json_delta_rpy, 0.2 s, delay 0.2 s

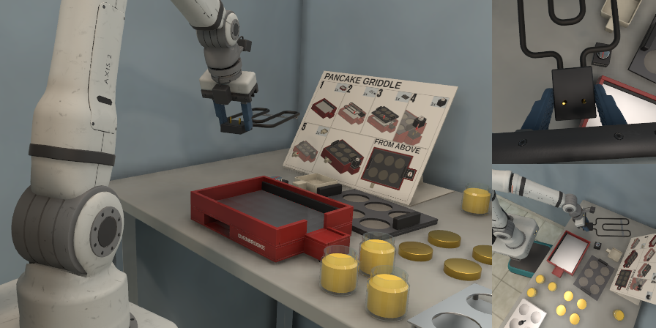R 592 138 187, 42 11 -90, 22 -97 -2, 50. Base. Camera -349 -590 414, 78 58 -26, 60 -80 2

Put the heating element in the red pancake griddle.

{"arm": {"position": {"x": -17.2, "y": -42.6, "z": 0.1}, "rotation": {"roll": 0.4, "pitch": 0.1, "yaw": 8.5}, "grip": 0.33}}
